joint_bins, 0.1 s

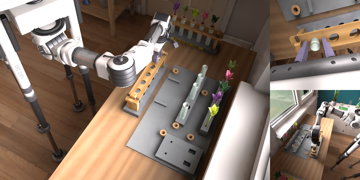R joints -12 102 -94 112 100 -82 97, 416 425 907, 0 0 -100, 43 -90 0, 38. Torso joints 623. Base. Camera 1083 -234 1880, -47 37 -80, 60 80 1

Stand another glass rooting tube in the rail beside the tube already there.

129 129 130 128 130 126 127 89 128 128 128 128
